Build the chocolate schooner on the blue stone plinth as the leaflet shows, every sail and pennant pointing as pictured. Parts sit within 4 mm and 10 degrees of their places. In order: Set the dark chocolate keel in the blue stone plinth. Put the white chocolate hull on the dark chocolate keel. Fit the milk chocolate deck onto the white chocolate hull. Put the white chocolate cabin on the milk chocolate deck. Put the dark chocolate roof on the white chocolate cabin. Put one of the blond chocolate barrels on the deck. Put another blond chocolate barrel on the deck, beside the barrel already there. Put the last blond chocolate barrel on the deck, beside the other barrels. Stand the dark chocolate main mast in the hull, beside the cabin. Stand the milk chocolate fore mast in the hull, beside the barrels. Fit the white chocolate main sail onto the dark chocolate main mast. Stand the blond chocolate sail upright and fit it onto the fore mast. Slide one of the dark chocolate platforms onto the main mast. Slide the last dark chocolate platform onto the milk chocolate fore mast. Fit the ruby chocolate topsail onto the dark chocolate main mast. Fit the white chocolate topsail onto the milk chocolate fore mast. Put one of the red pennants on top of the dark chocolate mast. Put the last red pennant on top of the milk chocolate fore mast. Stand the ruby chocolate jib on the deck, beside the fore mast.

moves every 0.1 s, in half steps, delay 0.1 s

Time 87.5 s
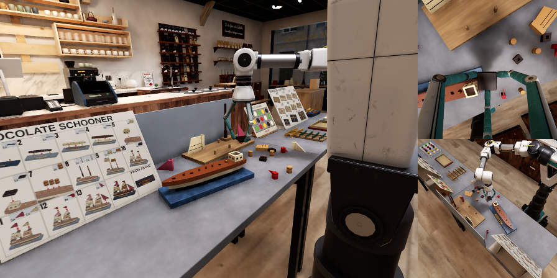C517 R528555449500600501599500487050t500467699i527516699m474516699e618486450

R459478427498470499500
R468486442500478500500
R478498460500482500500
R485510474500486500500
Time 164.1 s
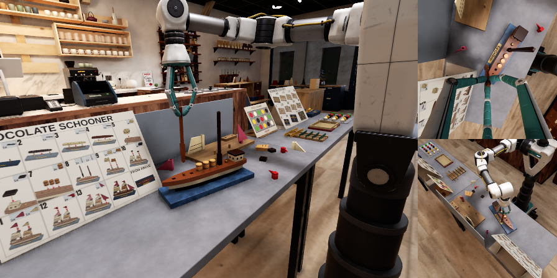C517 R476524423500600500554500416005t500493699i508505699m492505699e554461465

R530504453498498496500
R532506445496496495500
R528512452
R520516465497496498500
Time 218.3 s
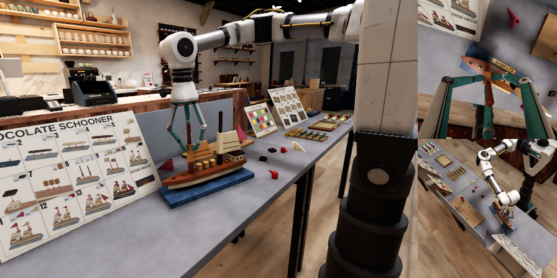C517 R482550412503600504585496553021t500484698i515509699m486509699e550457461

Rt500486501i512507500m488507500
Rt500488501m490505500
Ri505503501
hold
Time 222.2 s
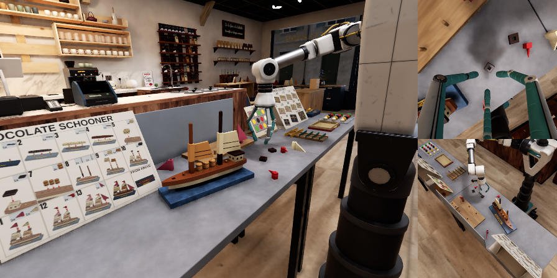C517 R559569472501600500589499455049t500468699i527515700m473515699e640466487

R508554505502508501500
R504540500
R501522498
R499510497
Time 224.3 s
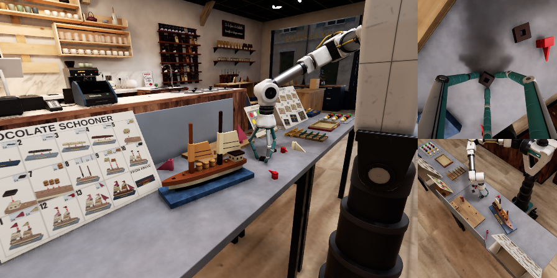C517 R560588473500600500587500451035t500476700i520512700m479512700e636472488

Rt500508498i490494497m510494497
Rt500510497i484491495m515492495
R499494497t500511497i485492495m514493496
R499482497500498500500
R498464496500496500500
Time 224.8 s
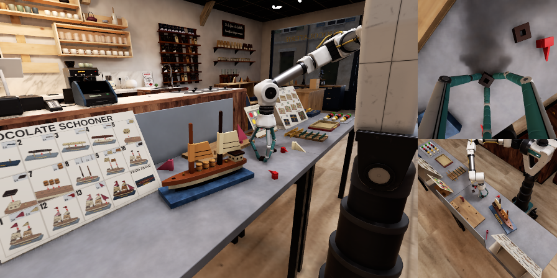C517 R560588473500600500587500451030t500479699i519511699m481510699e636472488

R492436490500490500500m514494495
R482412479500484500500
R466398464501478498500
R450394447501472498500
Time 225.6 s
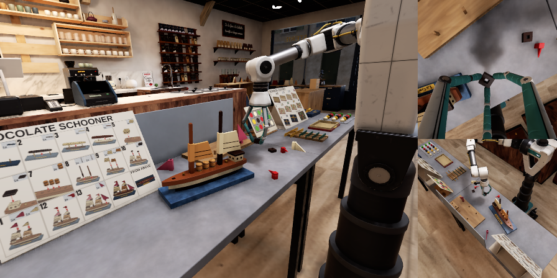C517 R546558460500600500598500479030t500479699i519511699m481510699e626460489

R429402429498456499500
R429402429500456500500
R430402427500456500500e416452487
R428402426500456500500e416448483
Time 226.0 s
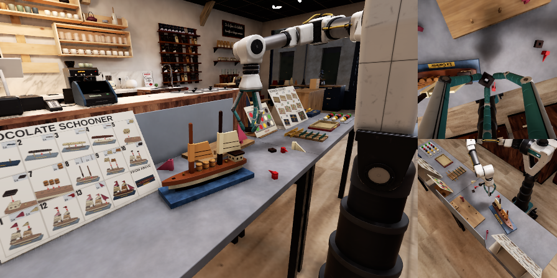C517 R535543449500600500600500501030t500479699i519511699m481510699e610453488

R428402426500456500500t500508498i485493495m514495496e417450478
R430404427500456500500e417456474
R430406430500460500500e423458473
R436410433500464500500e428458469
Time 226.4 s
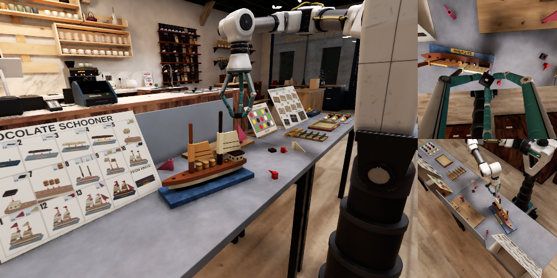C517 R523527437500600500596500527030t500479699i519511699m481511699e595444484

R443422440500470500500e438464471
R450436447497474501500e449472472
R462458459499480502500
R471480470500484500500
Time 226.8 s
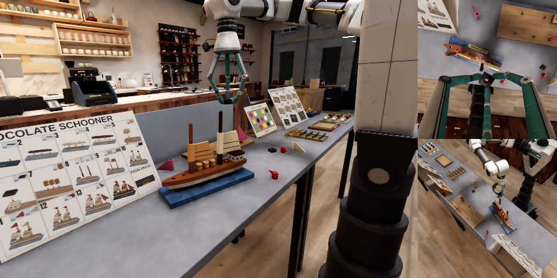C517 R513514428500600500590500544030t500479699i519511699m481511699e584438478

R482506479500488500500
R488522485500488500500
R492528490
R497522493499494502500
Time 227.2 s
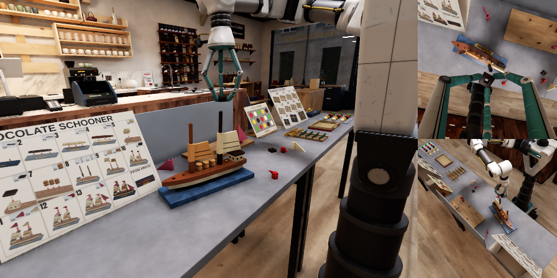C517 R510515425501600500586500551030t500479699i519511699m481511699e581439477

R499514494
R500510496i484494495
hold
hold
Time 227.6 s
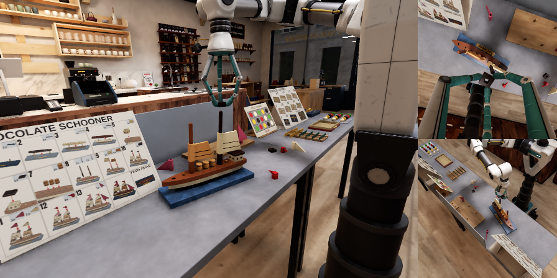C517 R509518424500600499585500553030t500479699i518511699m481511699e580441477

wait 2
R500498500t500507498m515495495
R502500504
R502502508499500502500
R501504510
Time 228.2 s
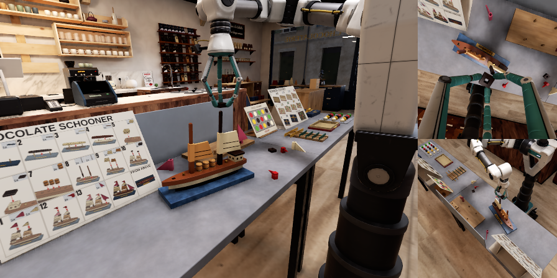C517 R510519425500600499585501553030t500479699i518511699m481511699e581441478

R500504512498500503500
R500504512
R501504510500500504500
R501502510
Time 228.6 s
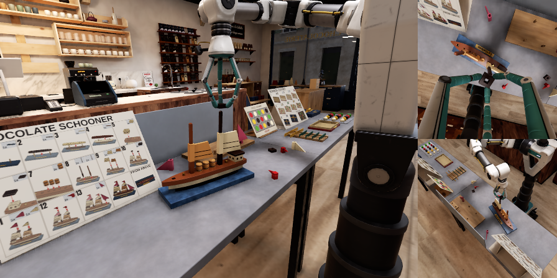C517 R509520427498600498585502553030t500479699i518511699m481511699e584442479

R501502510498500503500
R501504510
R500506504499500502500
R500508500
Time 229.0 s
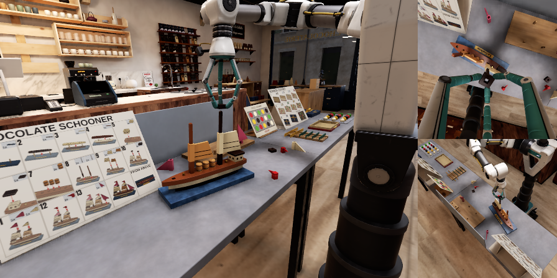C517 R510520429497600497585504553030t500479699i518511699m481511699e586444481

R499508497m516496496
R499506497
R499506497
R499506497
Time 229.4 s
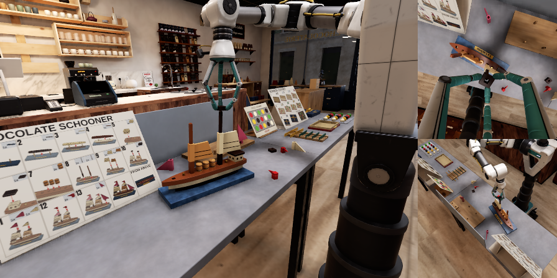C517 R509522430496600497585505553030t500479698i518511699m481512699e586444481

R500508496
R500508496
R500506496
R499504497
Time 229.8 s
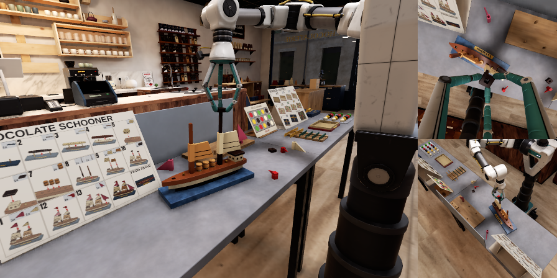C517 R509524430496600497585505553030t500479698i518511699m481512699e585445481

hold
hold
Rt500506499i484493494
hold
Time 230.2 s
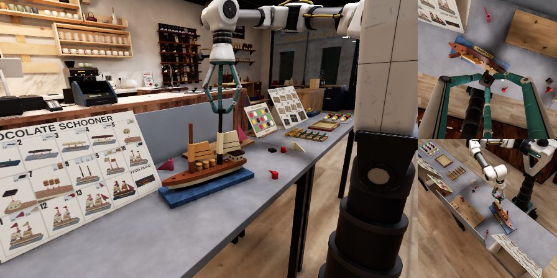C517 R509524430496600497585505553030t500479698i518511699m481512699e585445481

hold
R500514496
R499532494501500498500
R495556492503500495500
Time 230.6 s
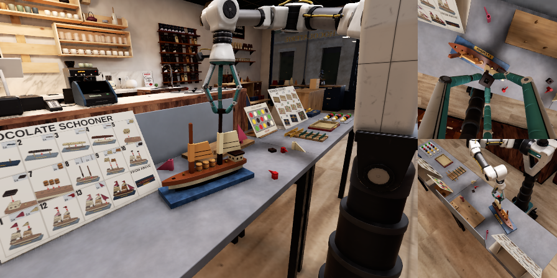C517 R509525430496600497585505553030t500479699i519511699m481512699e585446481

R493570493503498495500
R493570493503498495500e476530497
R494558494e482520495
R496538495502500497500e486512496
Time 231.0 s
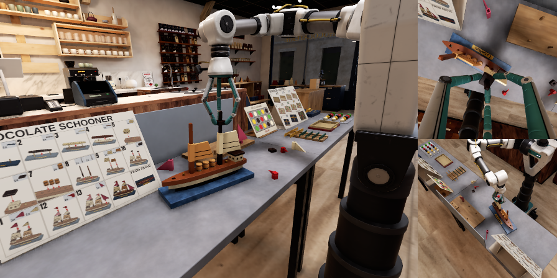C517 R508537429499600499585501553030t500479699i519511699m481512699e580451480

R499524494e494514501
Re499510502
Ri483494494m516495495
hold
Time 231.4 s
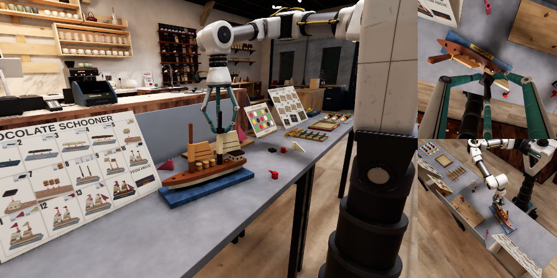C517 R508541429501600499585500553030t500479699i519511699m481512699e579452480

R499500497
hold
hold
hold
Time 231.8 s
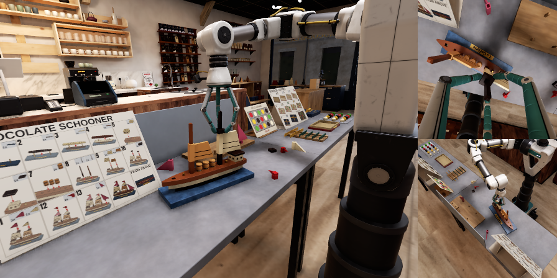C517 R508541429500600499585500553030t500479699i518512699m481512699e579452480

Rt500503499i491497498m508497498
Rt500499500i500500501m500500501
Ri501500500m499501500
Rt500498500i501501499m499501499
R499498497t500498500i501501499m499501499
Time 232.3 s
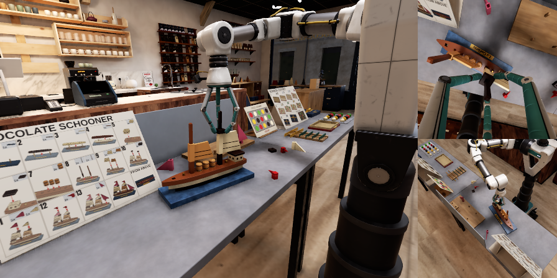C517 R508541429501600499585500553034t500478699i520512699m479512700e579452480

Rt500497500i502501500m498501500
Rt500493500i506503500m494503500
Rt500493501i506503501
Rm496502500
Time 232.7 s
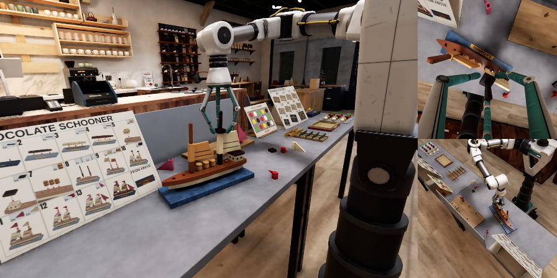C517 R508541429501600499585500553047t500471699i525515699m474515699e579452480

hold
Rt500499500
hold
R501490498
R501474498
R499448497
R500420496
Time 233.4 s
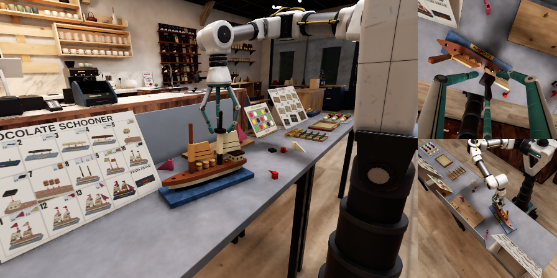C517 R508539429501600499585500553050t500468700i527516700m473516699e579451480

R500402496
R501394498500504500500
R508406505500510500500
R518428516500516500500
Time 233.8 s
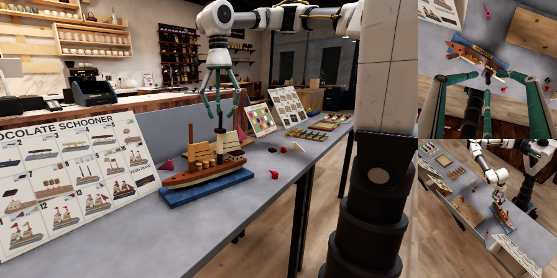C517 R508523429500600499585500552050t500468700i527516700m473516699e582443479

R535466534500522500500e553482514
R554508553501528498500
R569542567501532498500
R577562577501536498500
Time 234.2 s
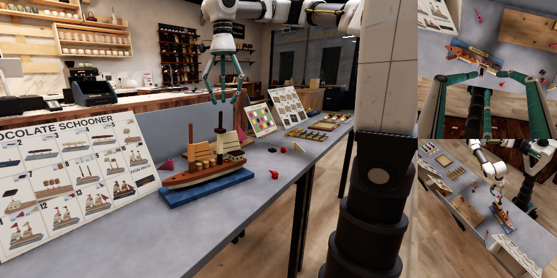C517 R515519436500600500591500540050t500468700i527516700m473516699e592442482

R581570582500540500500
R583572583500544500500
R584574581500546500500e610542520
R584574581503548499500e607540513
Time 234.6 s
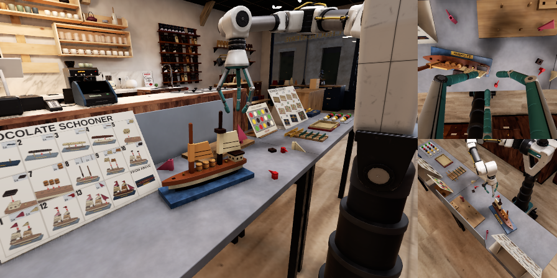C517 R528531450500600499598500517050t500468700i527516700m473516699e611450488

R583572583503548499500e609538507
R583572583503548499500e609542503
R583574583500548500500e602542496
R583574583500548500500
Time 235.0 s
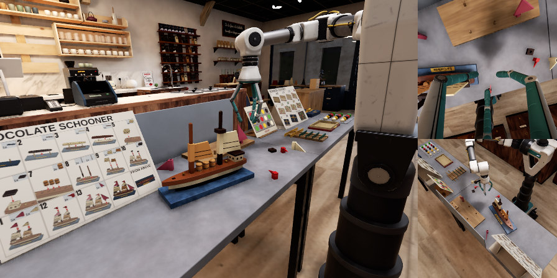C517 R543544465500600500599500489050t500468700i527516700m473516699e629456488

R583572583500548500500
R583572583503546499500
R583572583503544499500
R583574583503540499500
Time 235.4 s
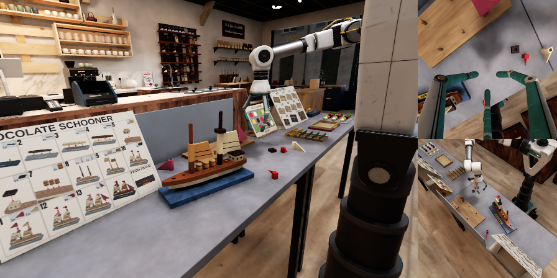C517 R557557480500600500592500462050t500468700i527516700m473516699e644463486

R579570578500536500500
R573564572500530500500e557518481
R563554561503524499500
R547544549503518499500
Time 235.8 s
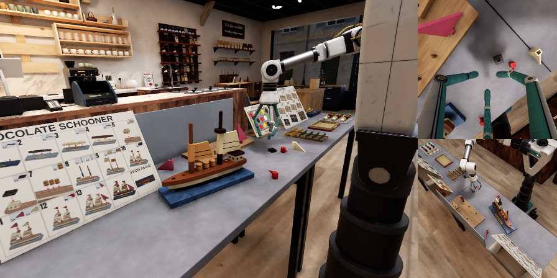C517 R570569493500600499582500443050t500468700i527516700m473516699e654467483

R532536532503512499500
R520534517500510500500
R511530509
R505526503
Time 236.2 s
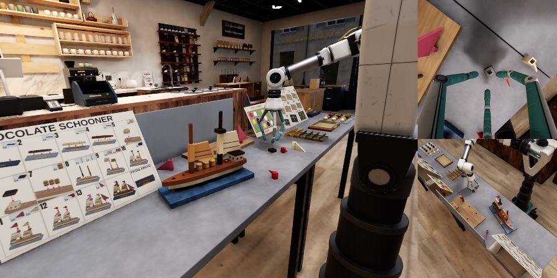C517 R576576499500600500578500437050t500468700i527516700m473516699e656469482

R501518498502502501500
hold
hold
hold
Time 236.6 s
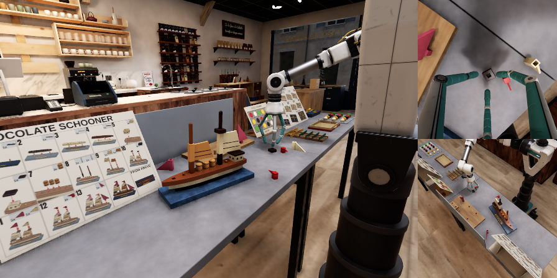C517 R576579500499600500577501436050t500468700i527516700m473516699e656470482

R501508498
R501520498
R501532498
R502538497501500498500
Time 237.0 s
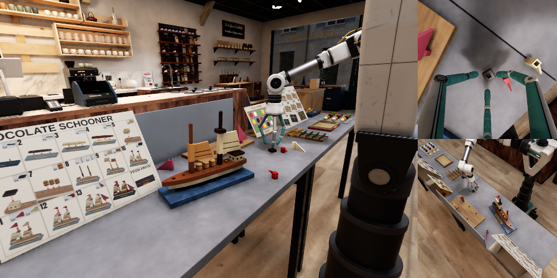C517 R576581500499600500577501436050t500468700i527516700m473516699e655470483

R502534497
R500526496
R499514497500502500500
hold
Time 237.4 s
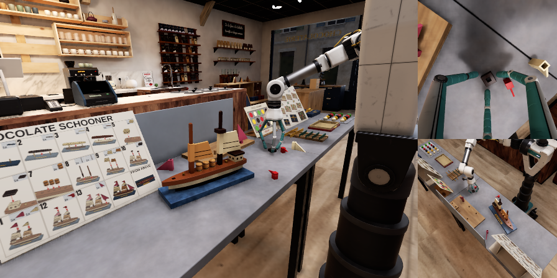C517 R576587500500600500577500436050t500468700i527516700m473516699e653472483

R501500498
hold
hold
Rt500506500i495497500m504498501
Rt500512500i490494500m509495501
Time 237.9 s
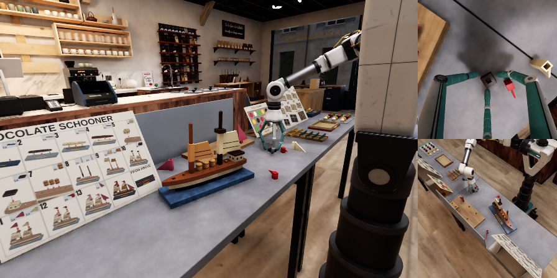C517 R576588500500600500576500435048t500470700i526516700m474515699e653472483

Ri491494500m510494500
Rt500505498i494496498m506496498
Rt500508497i490494496m510494496
Rt500511496i486492495m514492495
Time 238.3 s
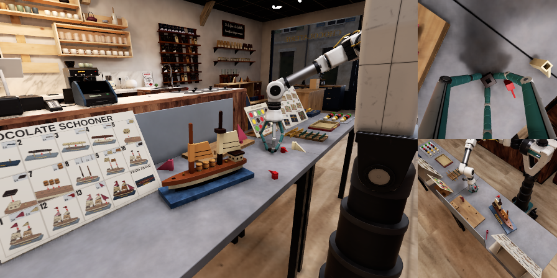C517 R576588500500600500576500435031t500478699i518511699m480512699e653472483

R499488497
R498474496i493496498m512490496
R491450487500498500500i496498499m511488496
R478428474m510487496
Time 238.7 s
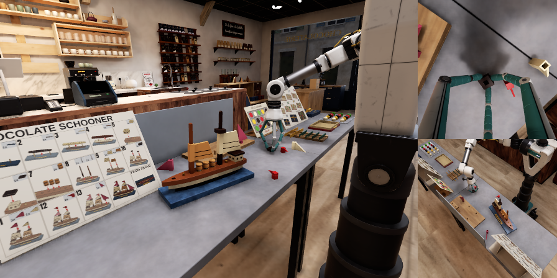C517 R576583499500600500577500436026t500479698i514508698m482513699e654471483

R460410458500496500500e496472502
R445402444t500506499i499500500m505489497
R436398433500496500500
R432398429500496500500t500507498i500499500
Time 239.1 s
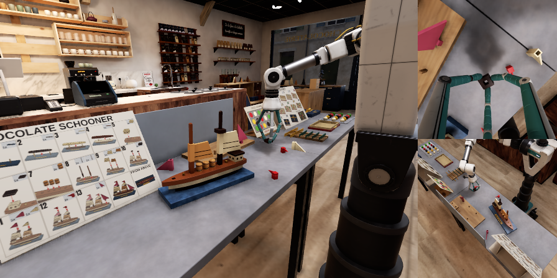C517 R568569492500600500578501437027t500478699i513509698m481511699e652466484

R430398427498494499500
R430398427498494499500
R430398427498494499500i501500500
R431398426500494500500
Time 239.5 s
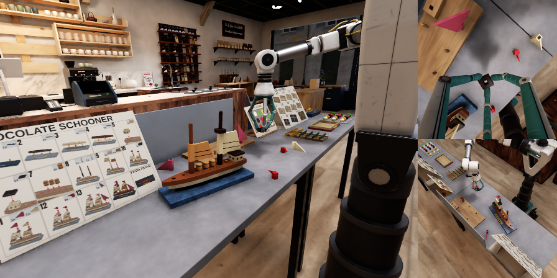C517 R556552480500600500580500440027t500479699i514508698m480511699e643461486

R430398427500494500500i496498499m509491497e437456510
R430400427500494500500t500504499i499500500m506495498e427450506
R428402426500494500500i501501500m505495498e422448503
R426408423500494500500t500505499i501500500m506493498e417452500
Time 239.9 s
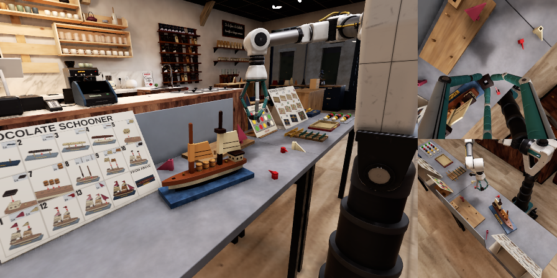C517 R542533466500600501582501443028t500479699i514508698m480512699e629452488

R422416418500494500500t500507499i497498499m508492498e411452496
R417424414500492500500t500504499i499499500m506494498
R413434410500492500500i501501500m504494498
R410444406500492500500t500505499i500501500m506492498
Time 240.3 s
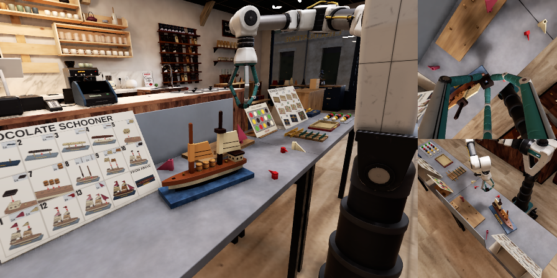C517 R530522454500600501584500446028t500479699i514508698m481512699e612444486

R407456404497494501500t500507498i496498499m508492497
R405466403499494502500t500505499i499499500m505494498e386470466
R405478400499494502500i502501500m504494498
R403486399500494500500i501500500m505493498
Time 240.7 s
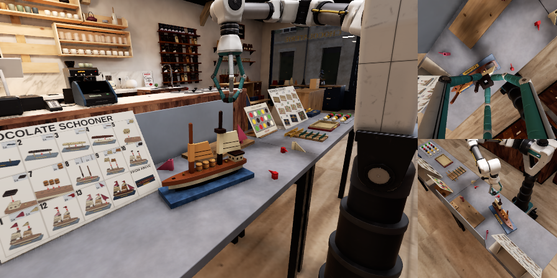C517 R514516438500600500586500449028t500479699i514508698m481512699e591438481

R401492398500494500500t500507498i497498499m508492497
R401496398499494502500t500505499i499499500m505494498
R408498402
R416498409501496503500m506493498
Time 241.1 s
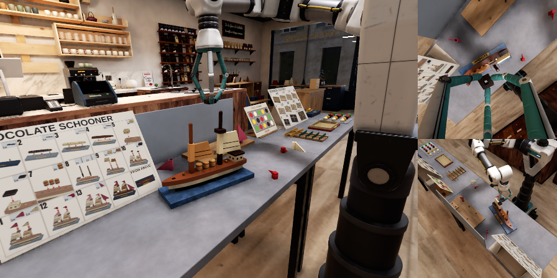C517 R495515419501600500588500452027t500479699i514508698m480512699e570437471

R429504425t500506498i498499499m507492497
R445514442t500507498i497498499m508491497
R463528460499498502500
R478536474i498499499m507491497
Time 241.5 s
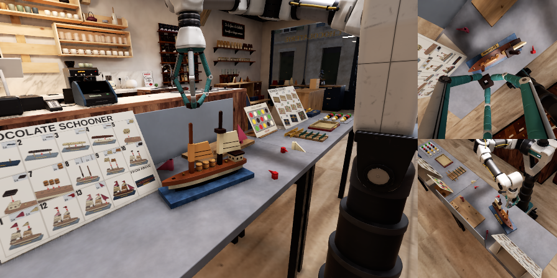C517 R486517410500600501588500453027t500479699i513508698m481512699e558438462

R488538485499498502500
R495530490
R497520493
R500512496e497502498
